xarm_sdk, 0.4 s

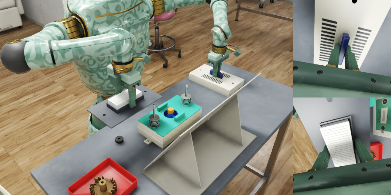R 426 -251 992, 0 0 -100, 100 -1 0, 56. L 433 315 849, 1 0 -100, -1 -100 0, 13. Base. Camera 1017 -725 1536, -59 57 -58, 71 70 -3
right.set_servo_cartesian([425.8, -251.2, 992.4, -180.0, 0.2, 89.2])
right.set_gripper_position(436)
left.set_servo_cartesian([432.7, 315.2, 848.9, -180.0, -0.6, -0.6])
left.set_gripper_position(104)
base.move(0.0, 0.0, 0.0)

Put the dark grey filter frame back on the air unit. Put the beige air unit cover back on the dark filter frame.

right.set_servo_cartesian([461.2, -150.6, 994.7, -180.1, -0.3, 89.6])
right.set_gripper_position(358)
left.set_servo_cartesian([432.5, 315.3, 849.1, -179.9, -0.6, -0.6])
left.set_gripper_position(0)
